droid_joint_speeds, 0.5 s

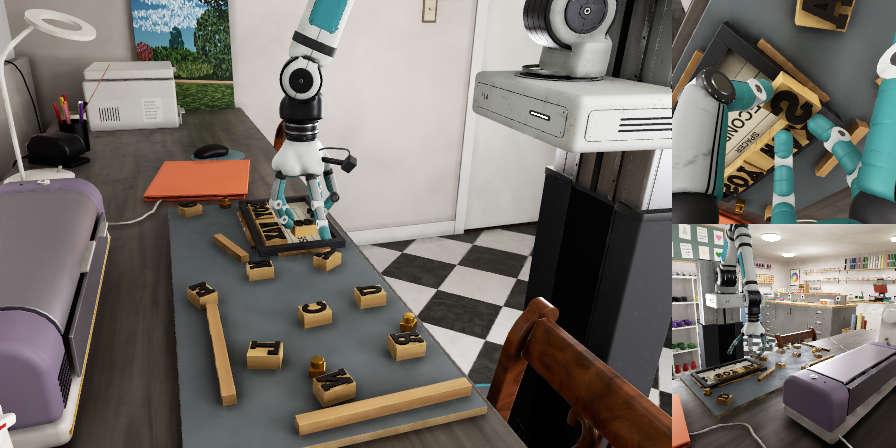R joints 8 39 119 0 22 -2, 500 -60 77, 0 0 -100, 99 -11 0, 41, tips 0 -28 147, 109 -35 133, 17 25 147, -16 22 146, -105 -34 135. Torso joints 762. Base. Camera 622 858 436, -18 -91 -37, -98 19 1

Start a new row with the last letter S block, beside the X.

[0.12, 0.00, 0.02, 0.00, -0.02, 0.04, 0.76, 0.000, 0.000, 0.000, 0.000, 0.000, 0.000, 0.000, 0.000, 0.000, 0.000, 0.000, 0.000, 0.000, 0.000, 0.000, 0.000, 0.000, 0.000, 0.000]
